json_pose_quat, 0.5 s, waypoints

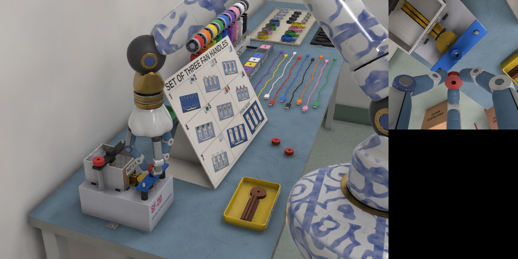R 522 57 157, -1 0 -100, -98 -21 1, 20, tips 0 -17 146, 16 9 146, -16 9 146. Base. Camera 122 797 714, 33 -81 -49, -92 -38 0
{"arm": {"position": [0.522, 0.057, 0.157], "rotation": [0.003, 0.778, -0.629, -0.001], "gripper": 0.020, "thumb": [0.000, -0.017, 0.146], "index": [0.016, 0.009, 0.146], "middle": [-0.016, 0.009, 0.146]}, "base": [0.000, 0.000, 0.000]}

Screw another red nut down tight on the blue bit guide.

{"arm": {"position": [0.536, 0.079, 0.143], "rotation": [0.003, 0.816, -0.578, 0.000], "gripper": 0.005, "thumb": [0.000, -0.008, 0.141], "index": [0.004, 0.002, 0.140], "middle": [-0.004, 0.002, 0.139]}}
